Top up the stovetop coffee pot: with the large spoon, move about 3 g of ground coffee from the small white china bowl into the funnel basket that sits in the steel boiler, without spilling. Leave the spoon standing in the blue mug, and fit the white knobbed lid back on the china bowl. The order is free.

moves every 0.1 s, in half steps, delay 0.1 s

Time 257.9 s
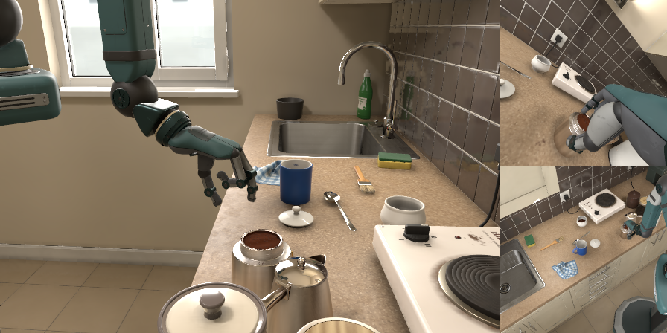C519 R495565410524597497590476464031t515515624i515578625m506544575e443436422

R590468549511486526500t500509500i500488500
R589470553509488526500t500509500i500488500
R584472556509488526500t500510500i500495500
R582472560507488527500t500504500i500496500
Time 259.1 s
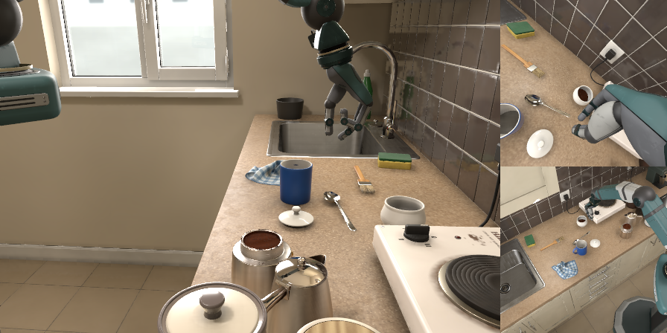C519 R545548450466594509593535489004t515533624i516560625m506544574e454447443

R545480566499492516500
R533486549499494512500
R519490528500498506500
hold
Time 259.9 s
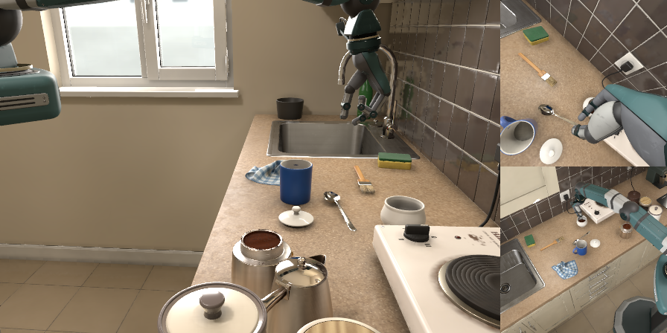C519 R554544463454588507588546494004t515533624i516560625m506544575e464472450

R498502499
R498512499e500510500
R500526500e500526500
R502538501e500538500
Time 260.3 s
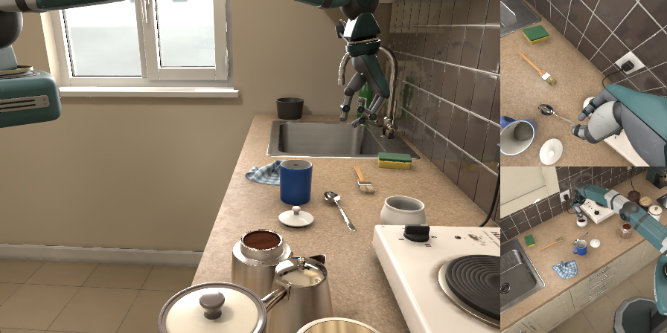C519 R553546463454589507588546494004t515533624i516560625m506544575e464472450

R502548501e500542500
R500546500e500540500
R498536499e500534500
R500534500e500536500
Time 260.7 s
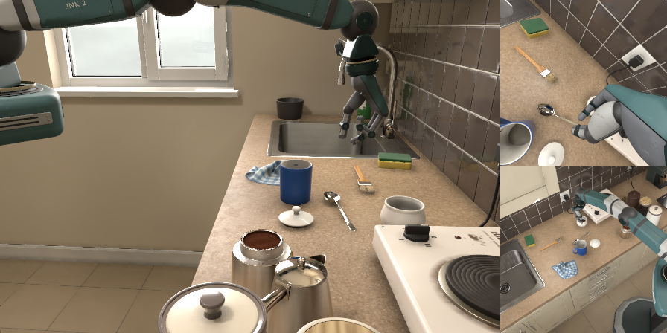C519 R554555463454589507588546494004t515533624i516560625m506544575e464481450

R500536500e500536500
R500536500e500534500
R500534500e500534500
R500530500e500532500
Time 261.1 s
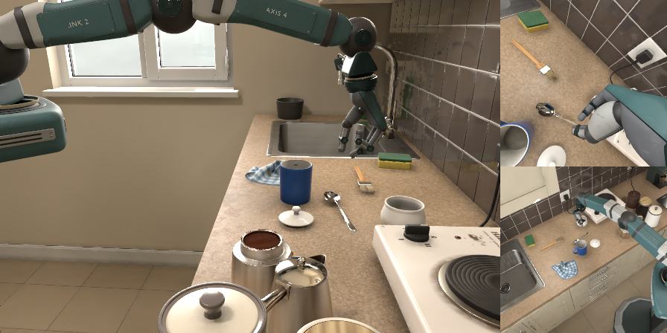C519 R554563463454589507588546494004t515533624i516560625m506544575e464488450

R500530500e500530500
R500530500e500530500
R500530500e498530499
R498530499e498530499
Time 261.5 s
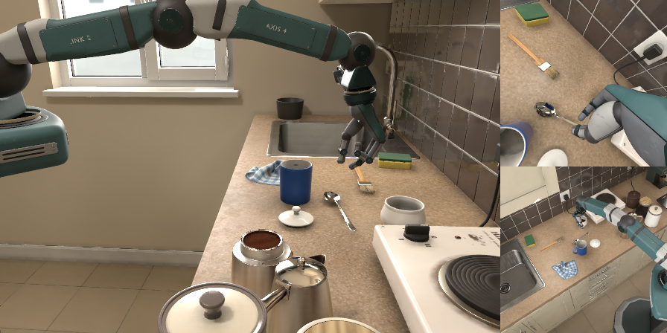C519 R554570463454589507588546494004t515533624i516560625m506544575e465495450

R498536499e498536499
R500540500e500542500
R502538501e500540500
R500530500e500534500
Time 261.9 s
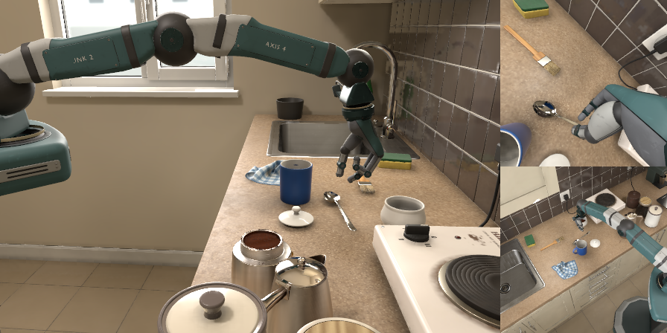C519 R554578463454589507588546494004t515533624i516560625m506544575e464503450

R500518500e498526499
R500506500e498514499
hold
hold
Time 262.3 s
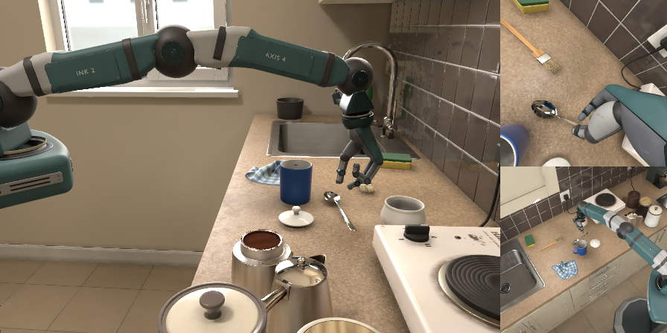C519 R554581463454589507588546494004t515533624i516560625m506544575e464509450

R498524499500498500500
R498546499500496500500
R500556500500494500500
R500554500500494500500
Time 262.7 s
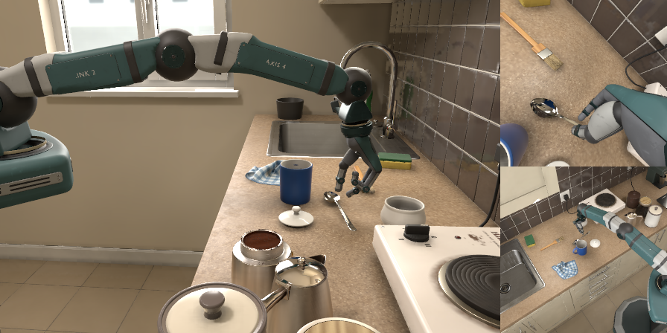C519 R553587463454589505588546495004t515533624i516560625m506544575e465510450

R500542500
R500530500
R500520500
R500516500
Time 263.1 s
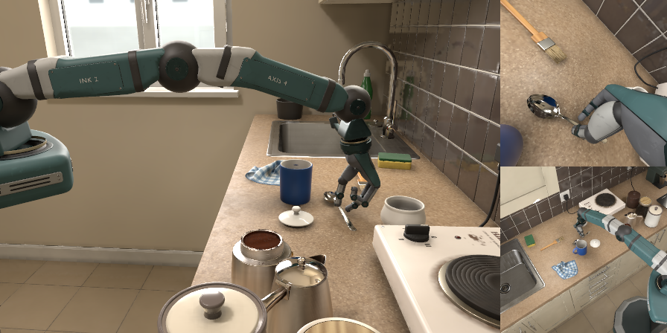C519 R554595462454589504588546497004t515533624i516560625m506544575e466516450

R500510500
R500506500500500500500
R498504499i500503501
hold
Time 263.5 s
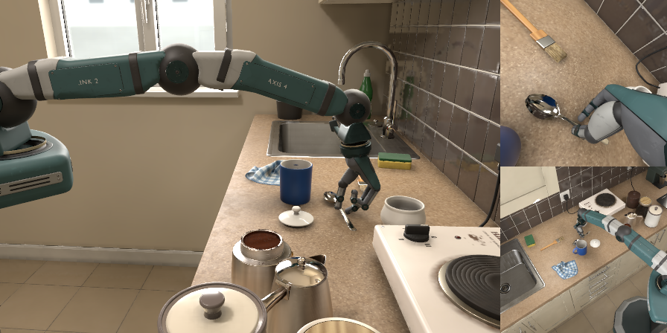C519 R554597462454589504589546497003t515533624i516558624m506544575e466517450

hold
R498506501i499504502
R498510501
Ri499505502
Ri499506501
Ri499507501
Ri499508501
R496508501i498509502
R489502503499498504500
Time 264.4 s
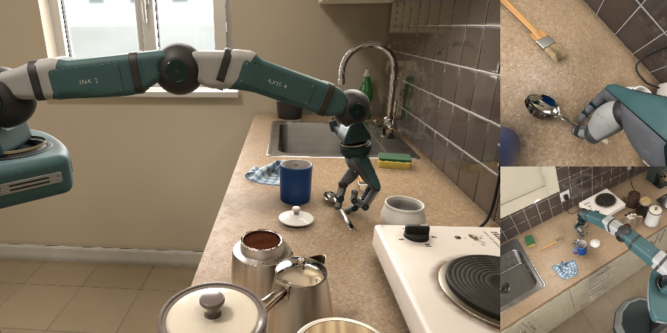C519 R554597462455589504589546497003t515533624i516558625m506544575e466517450

R480496504500498506500i498509502
R476498503499500510500
R480502503499500510500i499505501
R489504503
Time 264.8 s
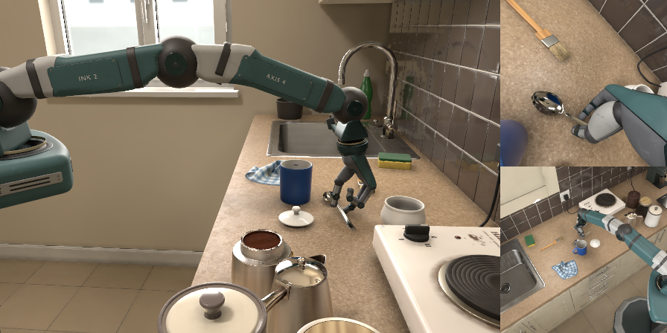C519 R551596463451587504587549497006t515533624i515564626m506544575e465514451

R493504502i500502500
Ri500501500
hold
R498504499499500502500i499500500
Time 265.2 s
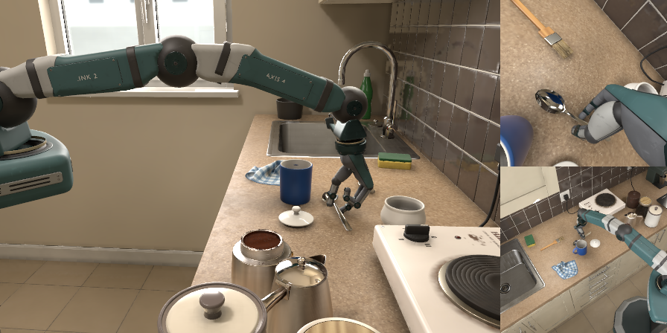C519 R549596463450586503586551497007t515532624i515564626m506544575e465513451

R500504500499498502500
R504506499499492502500i500499500
R509510498498486499500t500505500i501495500
R508510500i501495500
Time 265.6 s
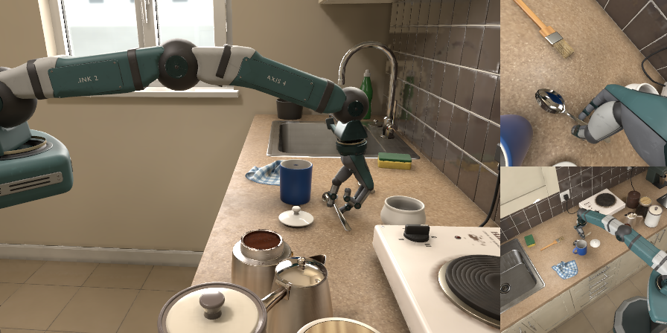C519 R550596463449586502586551499005t515532624i515562626m506544575e466516451

R504510501500496500500t500505500i500497501
Rt500505500i500497501
Rt500500499i500497501
Rt500505498i500498499m500500499
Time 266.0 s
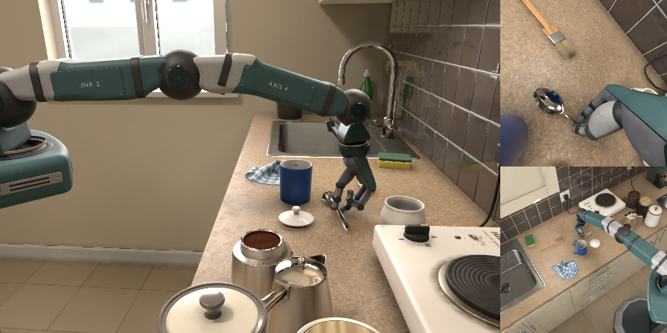C519 R551597463450586499586550503000t515536625i516554626m506544575e466520451

Rt501511496i501494496m500500497
Rt502516495i502492495
R498504499m500500497
Rt502513496m500500497
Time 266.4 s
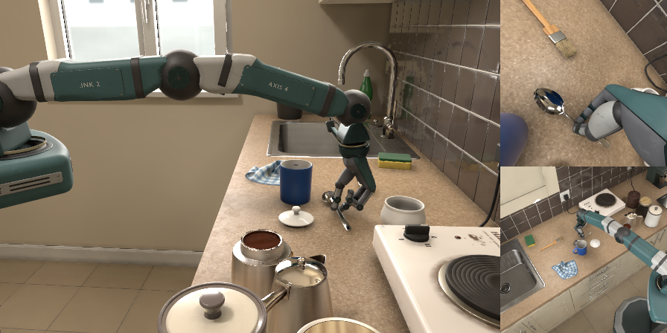C519 R551597463449586499586551503000t515537624i517552625m506544572e466520451

Ri501491496m500500497
hold
Rm500500497
R500502500
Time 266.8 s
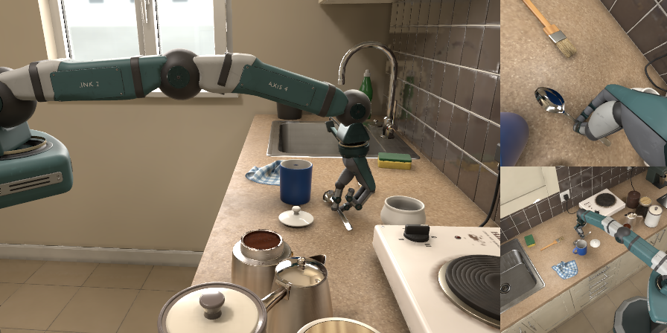C519 R551597463449586499586551503000t515538624i517552624m506544569e466520451

R500492500
R500480500m500500497
R500472500
R500472500
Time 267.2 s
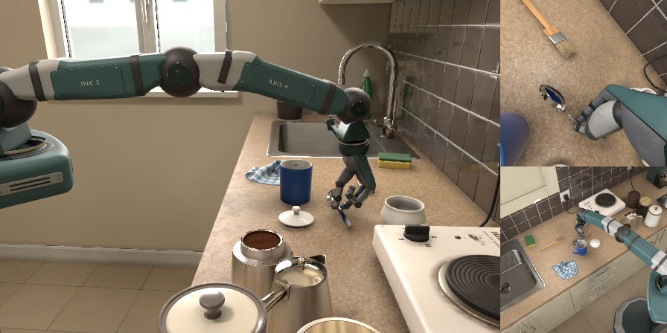C519 R551595463449586499586551503000t515539624i517552624m506544566e466518451

R500482500m500501498
hold
R500500500
hold
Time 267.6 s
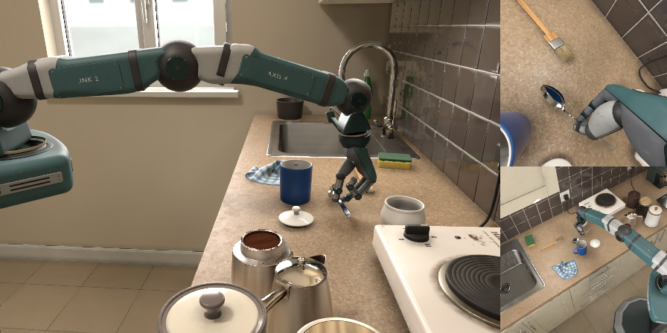C519 R551592463449586499586551503000t515539624i517552624m506545563e466515451

hold
R500474508501494498500
R497446516499488496500
R496424522500480494500
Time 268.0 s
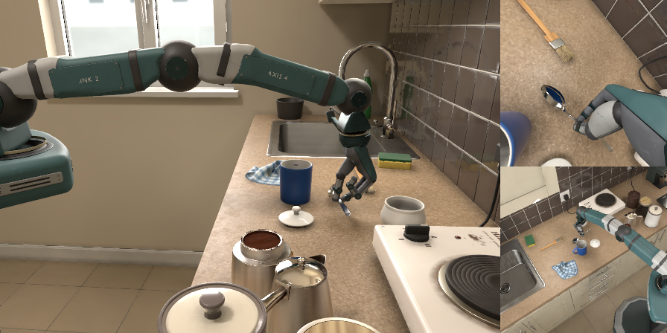C519 R551590463450586498586550504000t515539624i517552624m506545563e465514451

R496416526498474493500
R496416528497470495500
R496420526495466494500
R497424524496464493500
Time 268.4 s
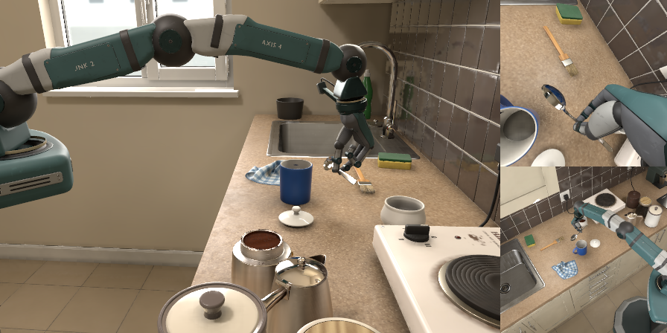C519 R550573468455589488586546519000t515539624i517552624m506545563e462503454

R498430522496466493500
R502444515495468490500
R508460507496468486500
R515476500494470484500
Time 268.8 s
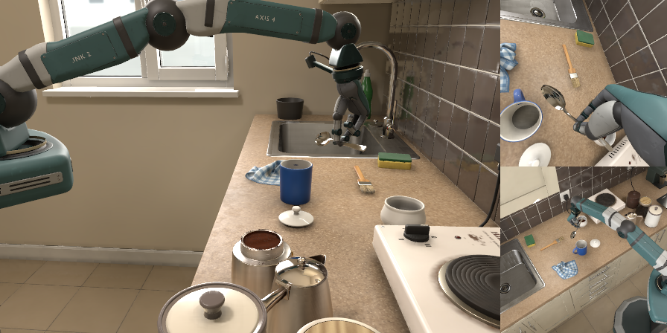C519 R551558472466591474582542540000t515539624i517552624m506545563e459495456

R518488495495470482500
R519494491494470479500
R518496489492472479500
R519498487492472479500
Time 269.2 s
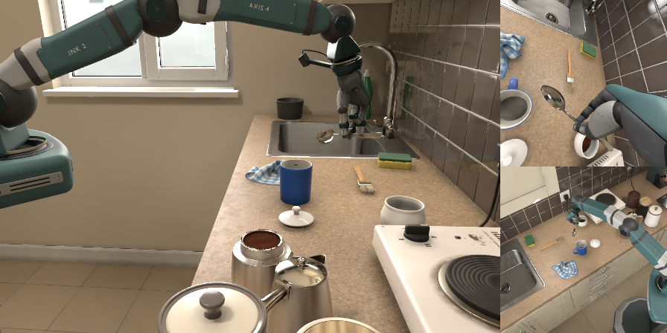C519 R555555471486592465576533556000t515539624i517552624m506545563e456489455

R520498487490472478500
R520496487490474478500
R519498487490474478500
R519498487488474478500
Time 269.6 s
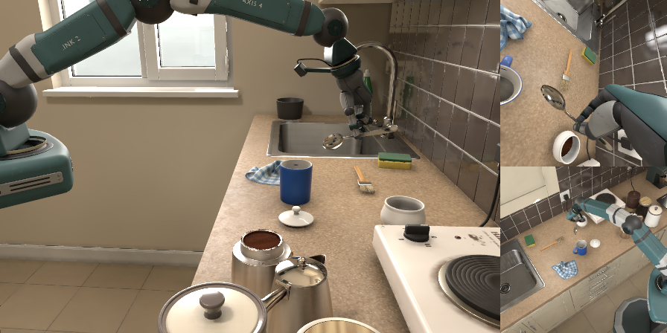C519 R560554468508590457567527569000t515539624i517552624m506545563e453483454

R519500487485476479500
R519500485485476479500
R519500485483476478500
R519500485483476478500
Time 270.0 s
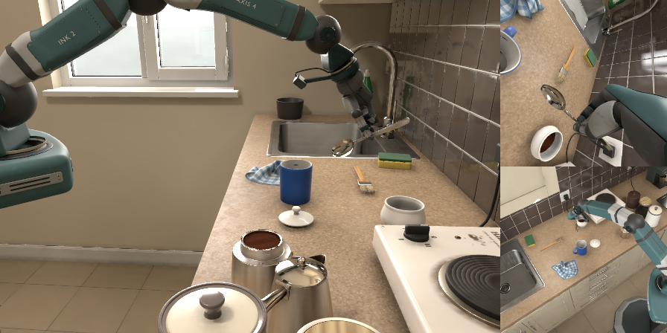C519 R565554464531582452557524578000t515539624i517552624m506545563e451480453

R519500485482478478500
R519502485482480478500
R520502483482480478500
R520500483480480477500
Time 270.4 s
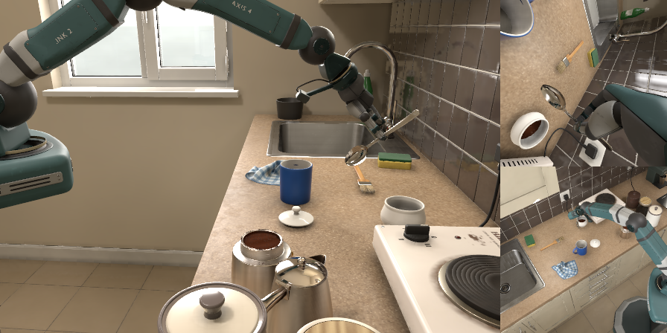C519 R571554461552568449548527584000t515539624i517552624m506545563e450478452

R520500483478482477500
R520502483478482477500
R520504481477484479500
R520504481477486479500
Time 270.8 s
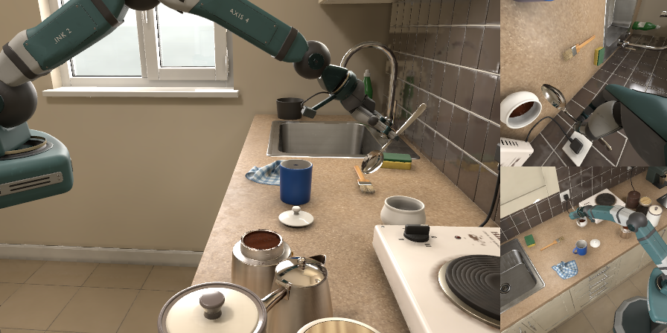C519 R576553457569549447541533585000t516539624i517552624m506545563e450478451

R520504481475486478500
R520504481473486478500
R520502481475488478500
R517502484480492484500
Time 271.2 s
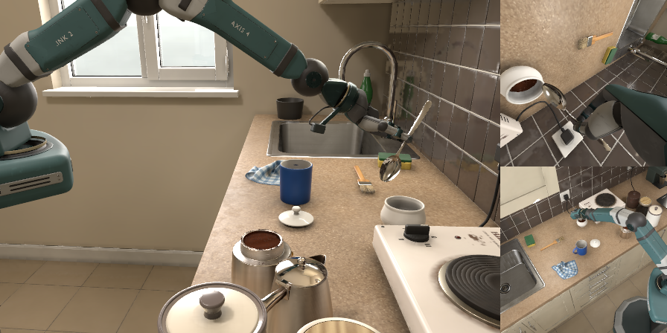C519 R581553453581527448538542582000t516539624i517552624m506545563e452481450

R512502487485494487500
R507500492490496493500
hold
hold
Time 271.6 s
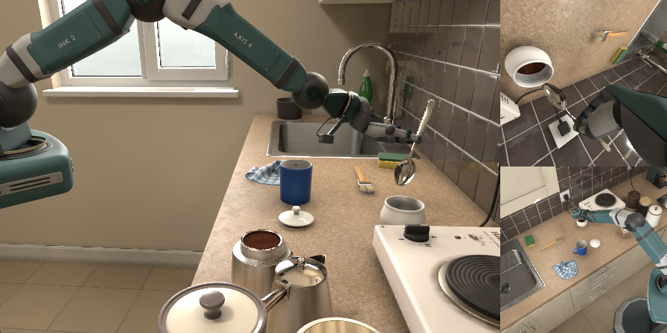C519 R584553450586513450538549579000t516539624i517552624m506545563e454483449

hold
R502524499499500496500
R505546497498500491500
R505556497
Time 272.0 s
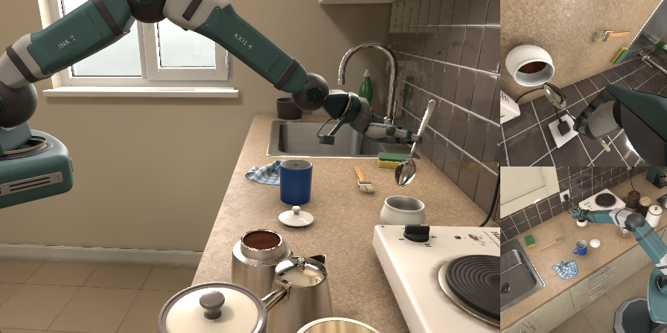C519 R584555450586512450539548578000t516539624i517552624m506545563e454485449

R502554499499500496500
R500548500
R500542500
R500540500
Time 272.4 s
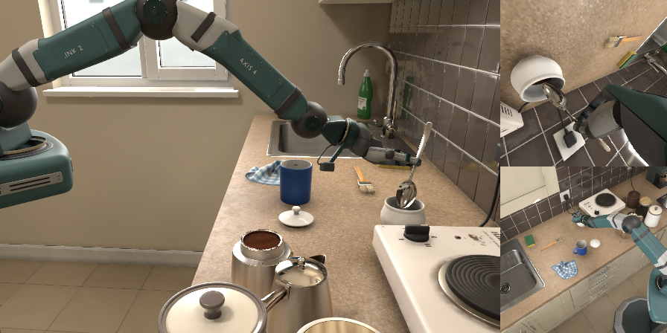C519 R585566450586508450540548578000t516539624i517552624m506545563e458492449

R499540502
R501528502495498503500
R501518504492496506500
R499510504489496507500
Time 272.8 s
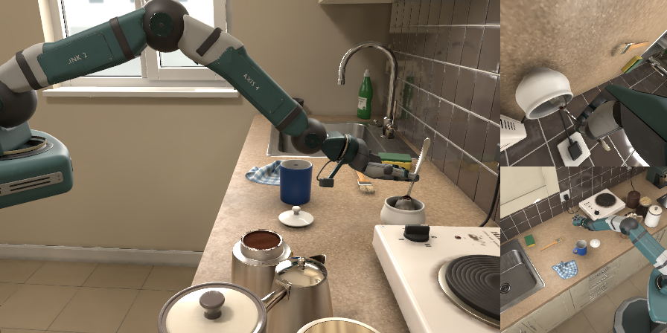C519 R585574450587508451540549578000t516539624i517552624m506545563e461497449

R499506504489496507500
R501504504489494507500
R501504504489494507500
R499504504489494507500
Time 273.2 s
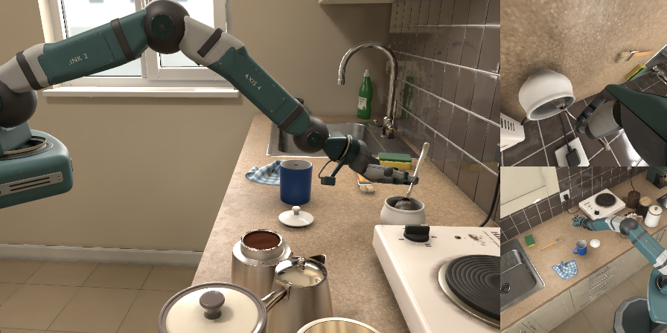C519 R585576451588509453534557575000t516539624i517552624m506545563e461497450

R499504502489494507500
R499504502489494507500
R499506502489494507500
R499506504489494507500
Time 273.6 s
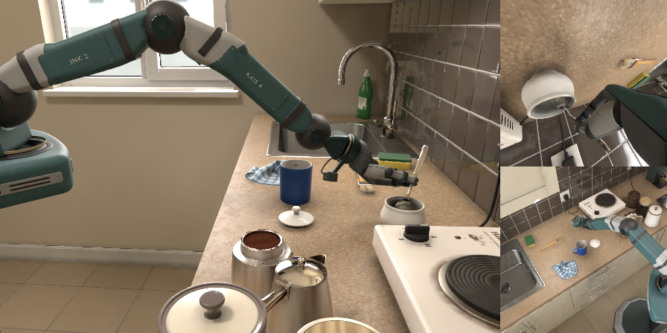C519 R585577452589510456528565571000t516539624i517552624m506545563e461498450

R499506504489494507500
R499504502489494507500
R498506501490494505500
R498506501490494505500
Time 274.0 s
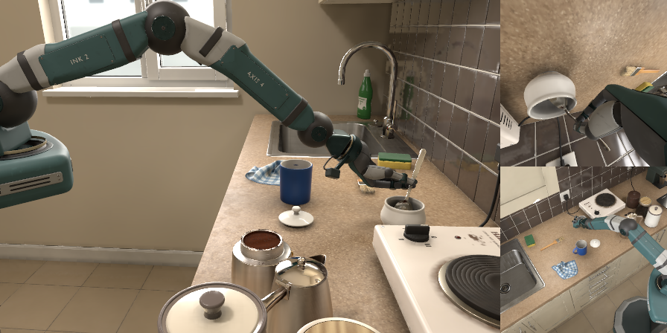C519 R585578452591512459521571567000t516539624i517552624m506545563e461498450

R498506499488494505500
R498504499488492505500
R496504499488492505500
R496504501490494505500
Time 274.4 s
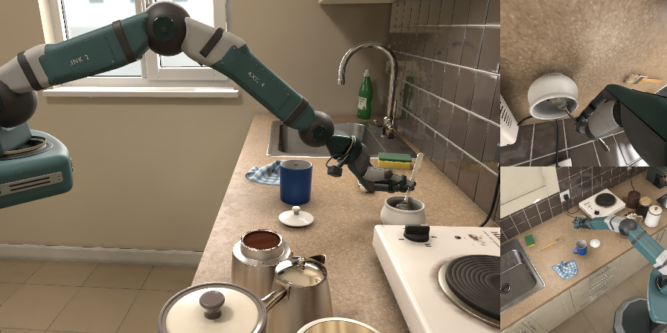C519 R585580453592512463514578561000t516539624i517552624m506545563e461498450

R496506499490494505500
R498506499490492505500
R496506499490492505500
R496506501490492505500
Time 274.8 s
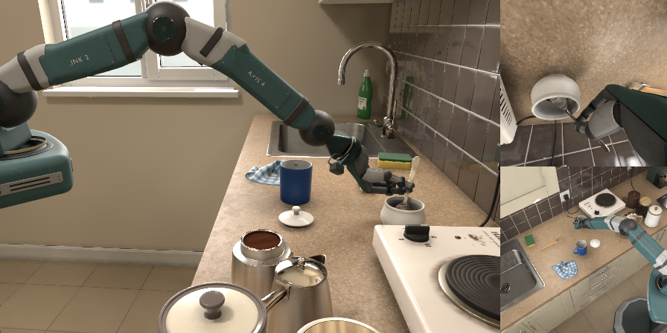C519 R584581453593513467508583556000t516539624i517552624m506545563e461498450

R496504501488492505500
R498502501488492505500
R498502501489492503500
R496502501491492503500
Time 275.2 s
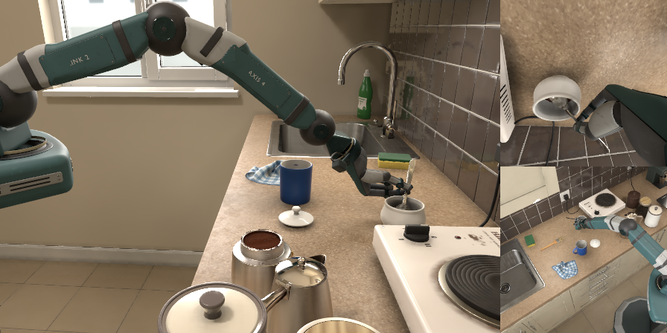C519 R583582453595514472502587549000t516539624i517552624m506545563e461498450

R496502501491492503500
R498502501489492503500
R496502501489490503500
R496502501489492503500
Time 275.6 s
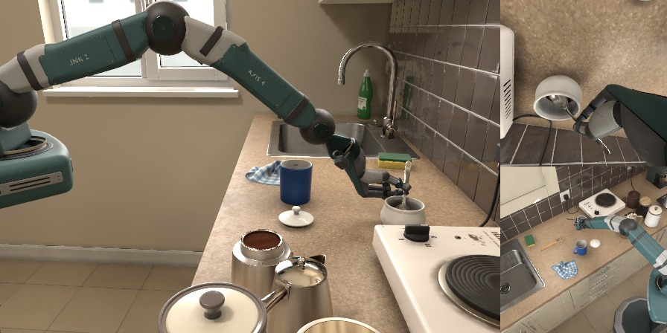C519 R582582454596514477497591542000t516539624i517552624m506545563e461498450

R496500501491492503500
R498500501489492503500
R498500501489490501500
R496500501489490501500
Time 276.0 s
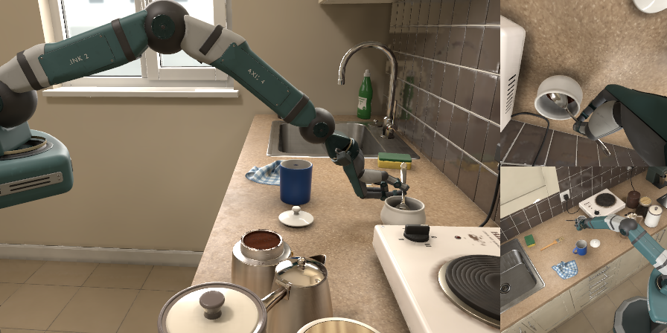C519 R582583454597515482492594534000t516539624i517552624m506545563e461498450

R496500501489490503500
R496500501491492503500
R496498501491492502500
R496498501489490501500
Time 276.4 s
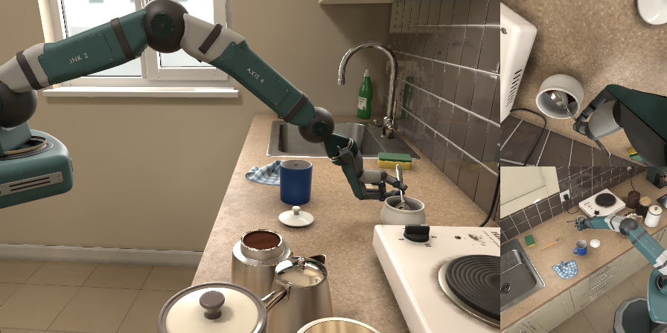C519 R581583455598515488488596526000t516539624i517552624m506545563e460497450

R496498501489490501500
R495496503491492502500
R496490505494494500500
R500480508500498500500
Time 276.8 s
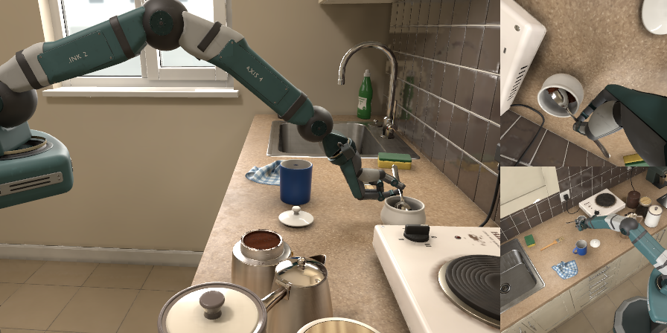C519 R580582456599516494486597519000t516539624i517552624m506545563e460496450

R503476511504504499500
R507478511511508499500
R508480507513512498500
R507482504513512498500
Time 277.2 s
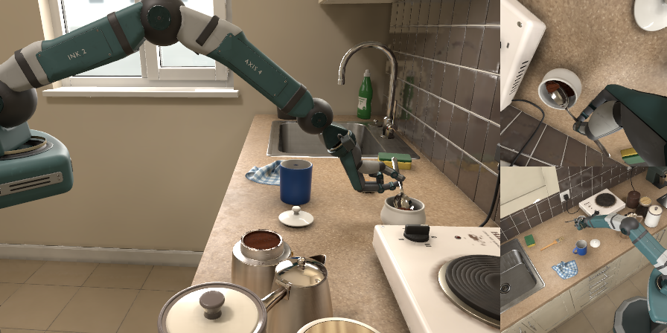C519 R580578457599515493487597522000t516539624i517552624m506545563e459494451

R507482504513512498500
R507480504513512498500
R507482504511510499500
R500484506502502501500
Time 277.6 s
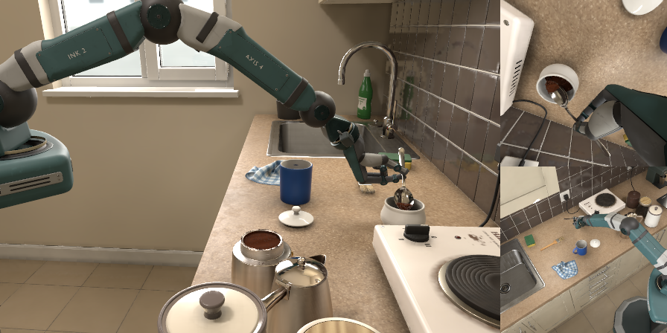C519 R582574458598515485491594533000t516539624i517552624m506545563e459493451

R495486509493492502500
R493488508487488500500
R493488508487486500500
R491488508487486502500
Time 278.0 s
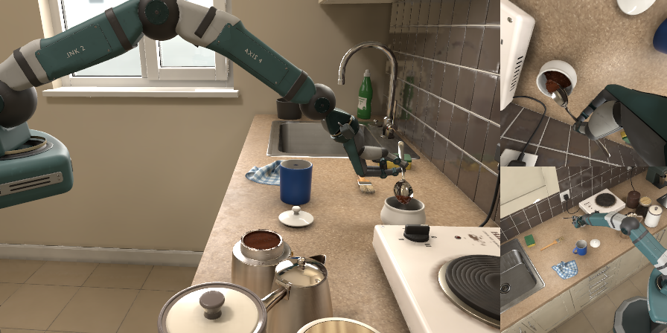C519 R582571460598515488489595530000t516539624i517552624m506545563e458491452

R492484506487486502500
R493476504487486502500
R493466504487488502500
R491466502489488501500
